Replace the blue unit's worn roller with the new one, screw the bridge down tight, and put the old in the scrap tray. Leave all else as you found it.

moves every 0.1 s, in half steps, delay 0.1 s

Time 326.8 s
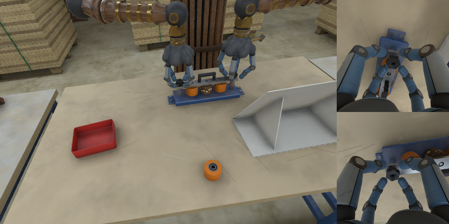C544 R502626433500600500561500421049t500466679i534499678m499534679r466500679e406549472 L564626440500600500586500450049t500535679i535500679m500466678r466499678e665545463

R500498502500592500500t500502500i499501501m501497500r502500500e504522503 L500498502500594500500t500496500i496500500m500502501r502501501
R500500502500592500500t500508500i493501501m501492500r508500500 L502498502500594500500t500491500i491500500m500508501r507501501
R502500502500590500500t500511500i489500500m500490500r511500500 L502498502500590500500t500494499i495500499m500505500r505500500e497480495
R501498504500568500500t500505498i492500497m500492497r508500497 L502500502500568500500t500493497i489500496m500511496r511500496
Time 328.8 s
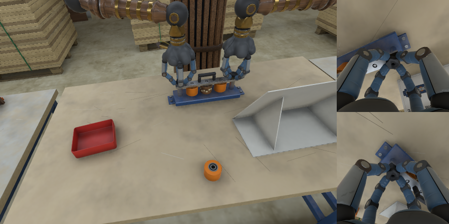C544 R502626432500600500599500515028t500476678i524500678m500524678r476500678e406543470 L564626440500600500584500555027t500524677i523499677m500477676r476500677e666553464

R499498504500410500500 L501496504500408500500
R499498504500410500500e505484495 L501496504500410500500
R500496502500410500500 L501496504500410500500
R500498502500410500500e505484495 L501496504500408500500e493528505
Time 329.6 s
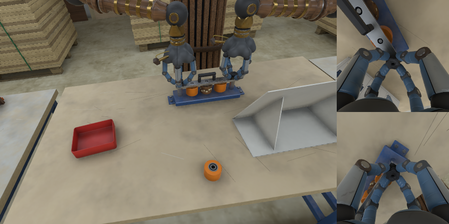C544 R502626432500600500501500600028t500476678i524500678m500524678r476500678e406536469 L564626440499600500456500590027t500524677i523499677m500477676r476500677e664567468

R500498502500406500500 L499496504500404500500
R500498502500406500500e505488497 L501496504500404500500e487534508
R500496502500410500500t500510495i486500493m500485493r514500493 L499496504500408498500t500485491i477502487m500521488r521501488e489526504
R500498502500426500500t500503499i495500498m500495498r505500498 L499496506500424500500t500495498i492501497m500507497r508500497e497494495
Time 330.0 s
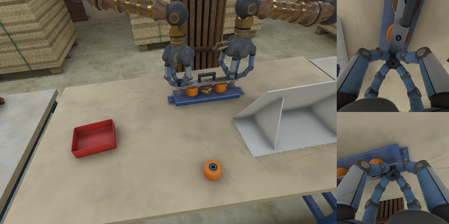C544 R502626433500600500434500575028t500476678i524500678m501524678r476500678e407532468 L564626440500600500406500535027t500524677i523500677m500477676r476500677e662575470

R500498502498446500500t500499500i501500500m500501500r499500500 L499496506500444500500t500501500i501500500m500499500r499500500e503482492
R499498504498470500500t500499500i501500500m500501500r499500500 L499496504500470500500t500501500r499500500
Rt500498499i502500499m500501499r499500499 L499498504t500501499i501499499m499499499r498500499
Rt500498499i502500499m500502499r498500499 Lt500502499i501499499m499498499r498500499
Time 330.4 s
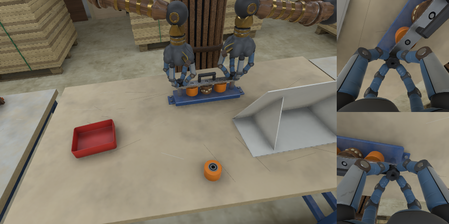C544 R502626433500600500412500548032t500474679i526500678m500526678r474500678e407530468 L564626440500600500400500500032t500526678i526500678m501474677r474499677e662574470

Rt500495500i506500500m500506500r494501500 Lt500506500i506500500m499494500r494500500
Rt500493501i507500501m500508501r492500501 Lt500506501i508500500m499492501r494501501
R502498502500502500500 L500498502500504500500t500505501i507500501m500494502r494501502
R502498500500520500500r496500501 L500498502500520500500t500503501m500496502
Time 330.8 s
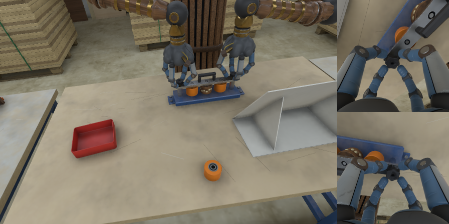C544 R502626433500600500412500548045t500468679i532500678m500532678r468500678e407530468 L564626440500600500400500501044t500532678i532500677m500468677r469500677e662574470

R500498500500542500500i502500500 L500498502500542500500r497500501
R500498502500564500500t500499500m500501500e502508498 L502500502500566500500e506468491
R500498502500580500500 L502500502500584500500
R502500502500588500500 L500498502500592500500
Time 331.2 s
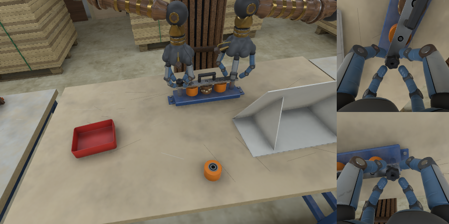C544 R502626432500600500437500578049t500466679i535500679m500534679r466500679e407531468 L564626440500600500408500540049t500534678i535500678m500466679r466500678e663570469

R502500502500590500500e502514498 L500498502500594500500e504466488
R500498502500590500500 L502498500500594500500
R499498504500588500500 L502498502500594500500e506464491
R501498504500588500500 L499498504500592500500
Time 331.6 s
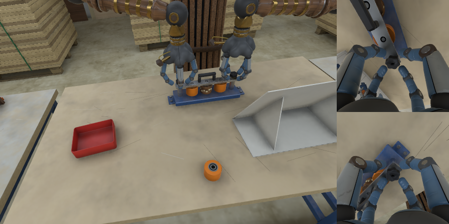C544 R502626432500600500502500600050t500465679i535500679m500535679r466500679e407534469 L564626440500600500459500591049t500534679i535500678m500466679r465500678e665563466

R502498502500590500500e507516497 L500496502500592500500
R500500502500590502500 L500498502502594500500
R500500502500588500500e502514498 L502500502502594500500e501468492
R502498502500588500500 L500500502500592502500
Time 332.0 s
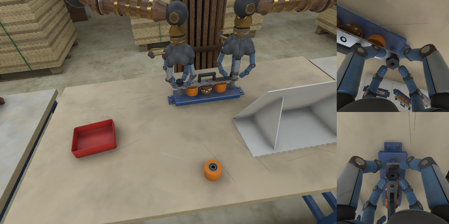C544 R502626433500600500566500575050t500465679i535500679m500535679r466500679e406538469 L564626441500600500531500595049t500534679i535500678m500466679r465500678e665555465

R502498502500590500500 L500496500500592500500
R502498502500590500500e502520500 L502498502500592500500e497474493
R500498502500588500500 L502498502500594500500
R500498502500588500500 L500498502500594500500
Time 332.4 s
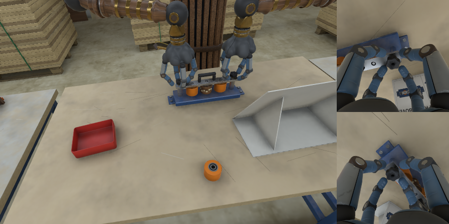C544 R502626432500600500599500514050t500465679i535500679m500535679r466500679e406542470 L564626440500600500586500551049t500534679i535500678m500466679r465500678e666549463

R500500502500590500500e502520500 L500498502500592500500e495474493
R500500502500590500500 L500498502500592500500
R500498502500590500500 L502498502500594500500
R502498502500588500500e504520501 L500500502500594500500e497480495
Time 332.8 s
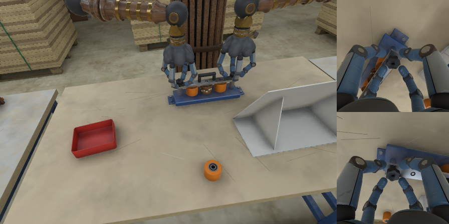C544 R502626433500600500585500447050t500465679i535500679m500535679r466500679e406546471 L564626440500600500598500480049t500534679i535500678m500466679r465500678e665543462

R502500502500588500500 L500498502500592500500
R500500502500590500500 L502498502500592500500
R500498502500590500500t500502500i498500500m500498500r502500500e504524501 L502500502500594500500t500499500i499500500m500502500r501500500e494482499
R500498502500588500500t500508500i493500500m500492500r508500500 L500498502500594500500t500493500i494500500m500508500r507500500
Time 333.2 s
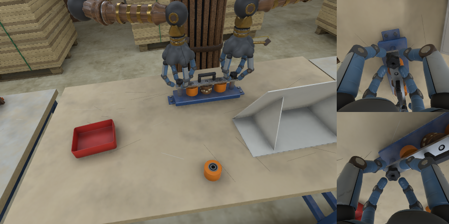C544 R502626433500600500530500405050t500465679i535500679m500535679r466500679e406552472 L564626440500600500560500420049t500534679i535500678m500466679r465500678e665539461

R502498502500588500500t500509500i491500500m500491500e506524501 L500496502500592502500t500489500i489500500m500511500r511500500e496482499
R501500504500572500500t500508496i489500495m500489495r511500495 L500498502500572502500t500498500i498500500m500502499r502500500
R502498502500546500500t500502500i498500500m500498500r502500500 L502498502500546500500t500492496i488500495m500512494r512500494
R502498502500514500500t500500501i500500501r503500501 L501500504500516500500t500486492i480500489m500521488r521500489
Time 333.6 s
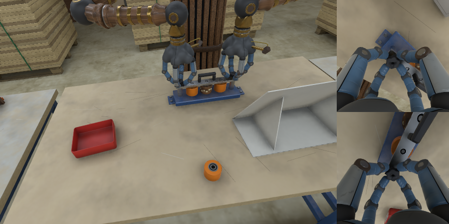C544 R502626433500600500472500404032t500474677i526500677m500526677r475500677e406557473 L564626440500600500502500400035t500527679i528500678m500473678r472500678e664535461

R500498502500484502500t500507498i490500496m499489496r510500496 L502500502500486500500t500478488i469500482m500531482r531500482
R500498502500452502500t500516491i477500487m500476486r523500486e499480494 L500498502500452500500t500477487i468500480m500532480r531500481
R502498502500426500500t500516491i476500486m500476486r523500486 L500498502500422500500t500477487
R502496502500412500500t500512493i481499489m501481489r518501489 L502498502500410500500e502516502
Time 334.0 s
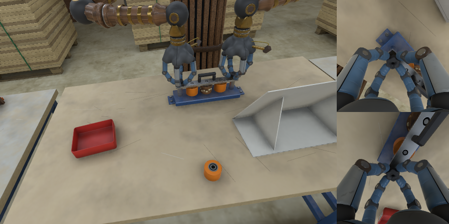C544 R502626432500600500493500400028t500476677i524501677m500524677r477499677e406555473 L564626440500600500523500403027t500524677i524500676m500477676r477500676e664536461

R500496502500410500500t500514492i479499488m501479488r521501488 L502498502500408500500
R500496502500410500500t500517490i475498485m501475485r525501485e499474494 L499498504500408500500i470501481
R500496502500410500500 L499498504500408500500
R500496502500410500500m501474485e501476494 L501498504500408498500e498518500
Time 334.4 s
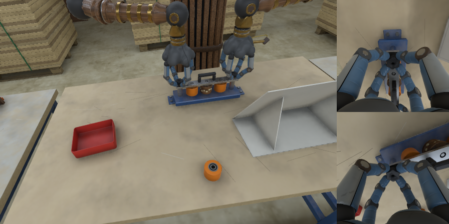C544 R502626432500600500559500419028t500476677i524501677m499524677r477499677e406550471 L564626440500600500582500442027t500524677i524499676m500477676r477500676e665540462

R499496504500412500500r525502485 L501498504500408498500
R499496504500412500500e503478494 L501498504500408500500e500520502
R500496502500410500500 L501498504500408500500t500479487i471501482m501531481
R500496502500410500500 L501498504500408500500
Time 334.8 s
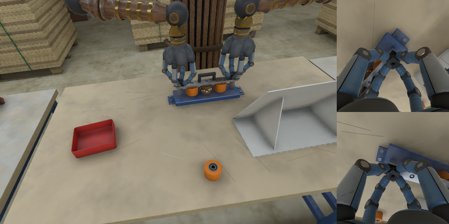C544 R502626432500600500597500476028t500477677i524501677m500524677r477500677e406545470 L564626440500600500599500511027t500524677i524499676m500477676r477500676e665544463

R499496504500410500500e503480494 L501498504500408500500e499524504
R499496504500410500500 L499498504500408500500
R500496502500410500500 L499498504500408500500e499526504
R500496502500412500500 L499498504502408500500
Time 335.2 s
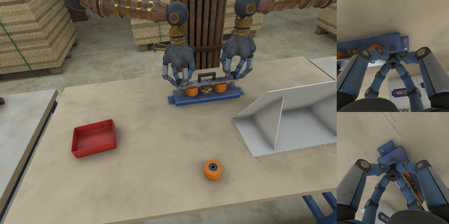C544 R502626432500600500589500545028t500477677i524501677m499524677r477500677e406541470 L564626440500600500567500574027t500524677i524499676m500477677r477500676e666550464

R499496504500412500500e505480495 L499498504502410500500e497526504
R499496504500410500500m502474484 L499498504500410500500
R500496502500410500500 L499498504500408500500
R500496502500410500500e505484495 L499498504500408500500e495530505
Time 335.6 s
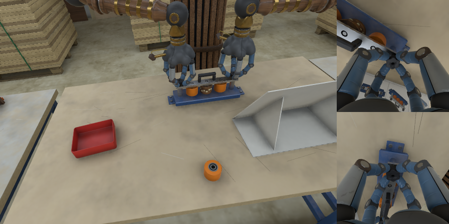C544 R502626432500600500539500592028t500477677i524501677m500524677r477500677e406537469 L564626440500600500503500600027t500524677i524499676m500477677r477500676e665556465

R499496504498410500500 L499498504500408500500
R499496504498410500500 L499498504500408500500e497532508
R500496502500412500500 L499498504500408500500
R500496502500410500500e507486495 L499498504500406500500e491534507
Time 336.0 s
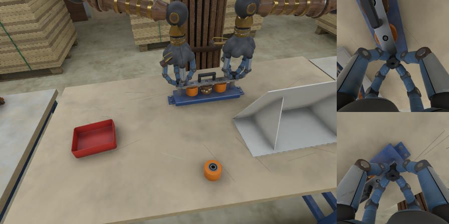C544 R502626433500600500471500596028t500476677i524500677m500524677r477500677e407533469 L565626440500600500436500577027t500524677i524499676m500477677r477500676e665563467

R500496502500408500500t500516491i476497486m502475486r524502486 L499498504500404500500t500480489i472502484m501530482r528500483
R500496502500418500500t500508496i488499494m501488494r512501494 L499498504500416500500t500490495i486501493m500515493r514500493e491530507
R500496502500436500500t500499500i500501500m499500500r501500500 L497498504500436500500t500500499i499500500m499500500r500500501
R500496502500462500500i501500500m500501500r499500500 L497498504500462500500t500501500i500499500m499499500r499500500
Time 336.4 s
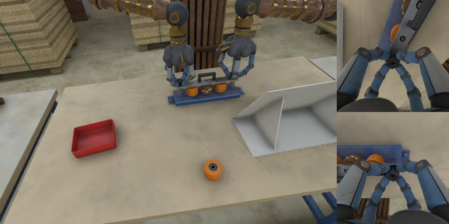C544 R502626433500600500419500558029t500476677i524500677m500524677r476500677e407531468 L565626440500600500402500520028t500525677i525500677m501477677r477500677e663570469

R500496502500486500500t500499500i501500500m500501500r499500500 L499498504500486500500t500501499i501500499m500499499r499500499
Rt500499499i501499499m501501499r498501499 L500500502t500502500i501500499m500499499r498501499
Rt500497499i503499499m501503499r497501499 Lt500503499i502500499m499498499r497501499
Rt500492500i507499500m501508500r492501500 Lt500506501i507500501m499493501r493501501
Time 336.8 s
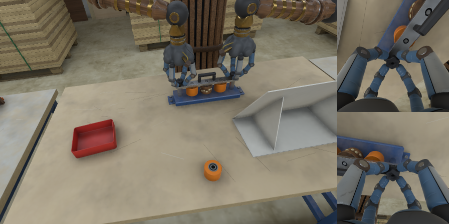C544 R502626432500600500412500548033t500474677i526501677m500526677r474500677e408530468 L564626440500600500400500508034t500527677i527500677m501474677r474499677e663572469

Rt500493501i507500501m500507501r493500501 Lt500506502m499491502r493500502
R500500502500510500500t500495502i505500502 L500498502498510500500m500493502r494500502
R500500502500530500500m500503501r497500501e505502497 L500498502498530500500t500503501i502500501m500497501
R500498502498554500500i502500501 L500500502500554500500r498500501
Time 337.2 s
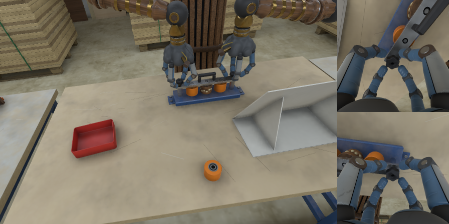C544 R502626433500600500416500554047t500466678i533500678m500533678r467500678e407530468 L564626440500600500401500515048t500533679i533500678m500466678r467500678e663572469

R502498502498576500500 L502498502500578500500i501500501e507470491
R502500502500588500500e500514498 L502498502500592500500
R500498502500592500500 L500498502500596500500e506462489
R500498502500594500500 L500498502502596500500
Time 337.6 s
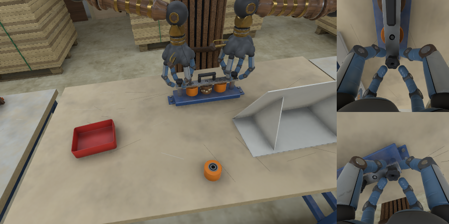C544 R502626432500600500461500592049t500466679i535500679m500534678r466500678e407532468 L564626440500600500428501570049t500535679i535500679m500466679r466500679e664566467

R502498502500592500500 L500498502500594500500e505468493
R502500502500590500500 L500500502500592502500
R502498502500590500500e502516498 L502496502500592500500e503468492
R499498504500588500500 L502498502500592500500
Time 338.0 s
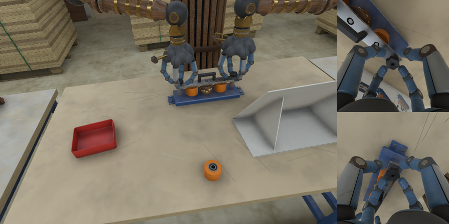C544 R502626432500600500532500595049t500466679i535500679m500535678r466500678e406536469 L564626440500600500494500600049t500535679i535500679m500466679r466500679e665558465

R499498504500588500500 L500498502500590500500
R502500502500590500500e504516499 L500498502500590500500e497470491
R502500502500590500500 L500498502500592500500
R500498502500588500500 L502498502500592500500
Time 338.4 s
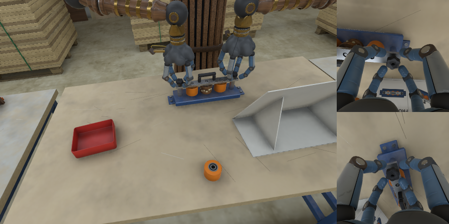C544 R502626433500600500586500552049t500466679i535500679m500535678r466500678e406539470 L564626440500600499561500579049t500535679i535500679m500466679r466500679e666551464

R500498502500588500500e502518498 L502500502502592500500e499478496
R500498502500590500500 L500498502500592500500
R500498502500590500500 L500498502500592500500
R500500502500590500500e504520499 L500498502500590500500e497476495
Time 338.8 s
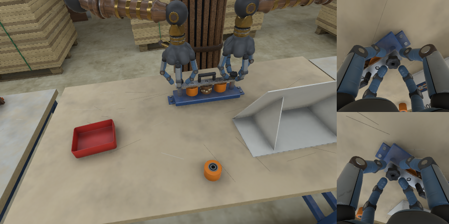C544 R502625433500600500599500484049t500466679i535500679m500535678r466500678e406543471 L564626440500600500598500519049t500535679i535500679m500466679r466500679e666546463

R502500502500588500500 L500498502500590500500
R502498502500588500500 L500498502500592500500
R500498502500590500500e504522501 L502498502500592500500e497478495
R500500502500590500500 L502498502500592500500
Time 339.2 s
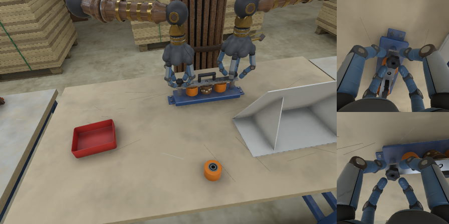C544 R502626433500600500565500424049t500466679i535500679m500535678r466500678e406548471 L564626440500600500586500450049t500535679i535500679m500466679r466500679e665541462

R500498502500588500500t500501500e502520502 L500500502500592500500t500499500i499500500r501500500
R502498502500588500500t500506500i494500500m500495500r505500500 L500498502500592500500t500494500i493500500m500505500r506500500
R502498502500590500500t500511500i489500500m500489500r511500500 L502498502500590502500t500489500i489500500m500511500r511500500e494482497
R502500502500578500500t500505500i489500500 L502498502500578502500t500494498i491500497m500508497r508500497
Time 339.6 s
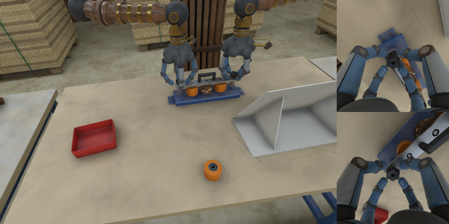C544 R502625432500600500501500400044t500469679i532500679m500533679r468500679e406553472 L564626440500600500531500405044t500531679i532500679m500468679r469500679e664537461

R500500502500554500500t500505500i495500500m500495500r505500500 L502498502498556500500t500499500i498500500m500501500r502500500
R500498502t500503499i498500499m500498499r502500499 Lt500499500i500501500m500503501r500500501
R500498502500492500500t500509496i490501494m499491495r510499495 L500498502500492500500t500494498i492501497m500507498r508499497
R500500502500464500500t500513493i482501490m499483491r517499491e501484494 L500498502500462500500t500485492i478501488m500521489r522500488
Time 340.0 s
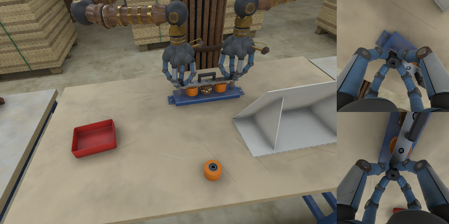C544 R502625433500600500470500405032t500474679i526500679m500526679r474500679e406557473 L564626440500600500500500400034t500527679i527500679m500474679r473500679e664534461

R500498502500434500500t500513493i482500490m500483491r517499491 L500498502500432500500t500480489i472500483m500526484r528500483e500512500
R500496502498414500500t500513493i482500491m500483491r517500491 L500498502500414500500
R500496502498410500500t500514493i481499490m501482491r518500490 L500496502500408500500t500482490i474499485m499523486r525502485e504520503
R500496502500410500500m501482490 L501496504500408500500
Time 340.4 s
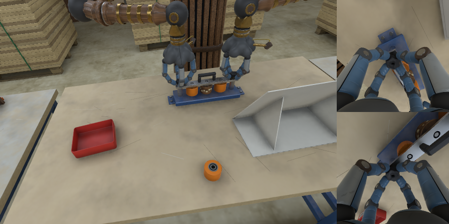C544 R502626433500600500522500402029t500476678i525500678m500525678r475500678e406553472 L564626440500600500551500414028t500524678i524501677m501476677r476498677e664537461

R500496502500410500500r519500490e504472490 L501496504500408500500r524504486e499518504
R500496502500410500500 L499496504500408500500
R500496502500410500500 L499496504500408500500
R500496502500410500500e503478492 L501496504500408500500e501520504
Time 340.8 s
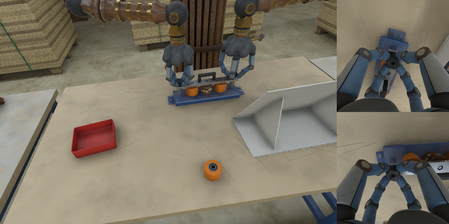C544 R502626432500600500580500440029t500476678i525500678m500525678r476500678e406547471 L564626440500600500595500470028t500525678i524500677m500477677r476499677e665541462

R500496502498410500500 L499496504500408500500
R500496502498412500500 L499496504500408500500e498522502
R502496502500412500500 L501496504500408500500
R502496502500410500500e505478493 L499496504500408500500e501524504
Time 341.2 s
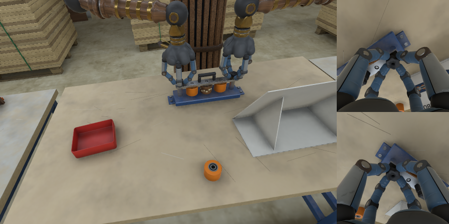C544 R502626432500600500600500505029t500476678i525500678m500525678r476500678e406543470 L564626440500600500592500540028t500524678i524500677m500476677r476499677e665546463

R500496502500410500500 L499496504500408500500t500483491i475498486r524504486
R499496504500410500500i481500490r517499491 L499496504500408500500e499526504
R499496504500410500500 L499496504500408500500
R500496502498410500500e505484495 L499496504500410500500e497526504
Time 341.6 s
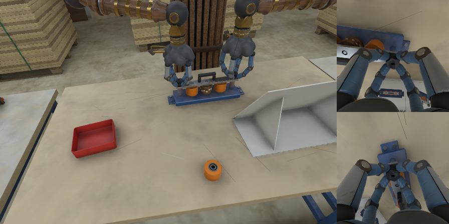C544 R502626432500600500572500569029t500476678i524500678m500525678r476500678e406539470 L564626440500600500542500591028t500524678i524500678m500476677r476499677e665552464

R500496502498410500500 L499496504500410500500
R501496504500412500500 L499496504500408500500m499522487r524505486e497528506
R500496502500412500500 L499496504500408500500
R500496502500410500500e505484495 L499496504498408500500e495530505
